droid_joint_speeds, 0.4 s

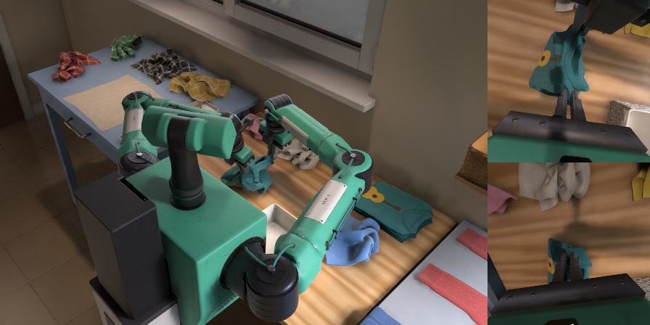R joints 96 -10 -92 68 -85 80 -102, 575 228 116, 7 14 -99, 0 -99 -14, 7. L joints 81 59 -73 141 74 -96 78, 440 229 123, 33 0 -94, 0 -100 0, 8. Torso joints 489. Base. Camera -392 -656 1114, 54 57 -62, 73 -69 0

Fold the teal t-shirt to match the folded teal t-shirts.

[0.00, 0.00, 0.00, 0.00, 0.00, 0.00, 0.00, 0.96, 0.00, -0.02, 0.00, 0.00, 0.00, -0.01, 0.01, 0.95, 0.000, 0.000, 0.000, 0.000]
